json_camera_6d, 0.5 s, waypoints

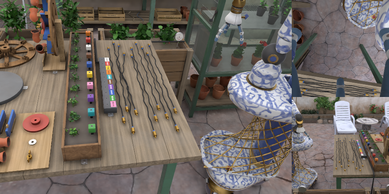R 471 -343 1443, -9 77 63, -8 63 -78, 142, tips 0 -82 147, 71 41 147, -71 41 147. Base. Camera 805, 9 -77 -63
{"arm": {"position": [0.471, -0.343, 1.443], "rotation": [0.993, 0.117, -0.003, -0.076, 0.625, -0.777], "gripper": 0.142, "thumb": [0.000, -0.082, 0.147], "index": [0.071, 0.041, 0.147], "middle": [-0.071, 0.041, 0.147]}, "base": [0.000, 0.000, 0.000]}

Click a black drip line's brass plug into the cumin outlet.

{"arm": {"position": [0.447, -0.347, 1.439], "rotation": [0.993, 0.119, 0.000, -0.083, 0.691, -0.718], "gripper": 0.133, "thumb": [0.000, -0.073, 0.147], "index": [0.063, 0.036, 0.147], "middle": [-0.063, 0.036, 0.147]}, "base": [0.000, 0.000, 0.000]}
